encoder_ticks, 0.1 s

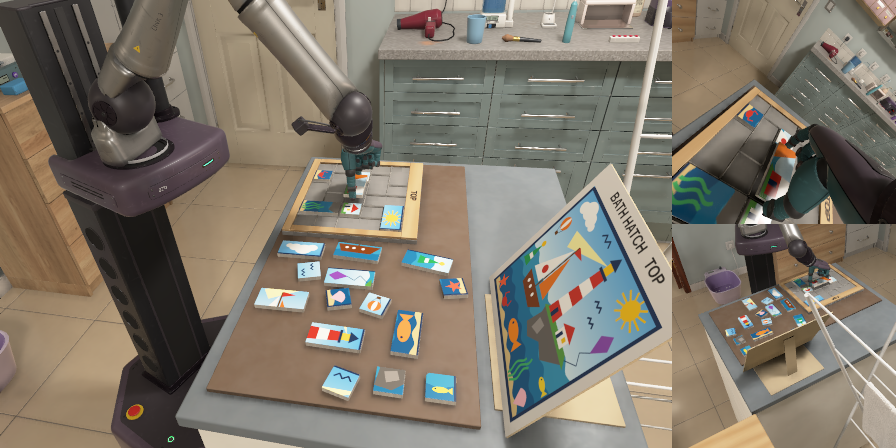R joints -19 40 6 103 48 48 -126, 404 272 52, 0 0 -100, -39 92 0, 55, tips 14 -1 124, 15 94 125, 7 45 62, -10 43 56, -22 42 51. Torso joints 717. Camera 883 -477 579, -48 66 -58, 83 55 -5
1836,2505,2114,3221,2592,2592,611,55,14,-1,124,15,94,125,7,45,62,-10,43,56,-22,42,51,717

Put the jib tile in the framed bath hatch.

1837,2512,2118,3226,2597,2582,604,40,16,19,125,16,74,126,7,45,62,-10,43,56,-22,42,51,717
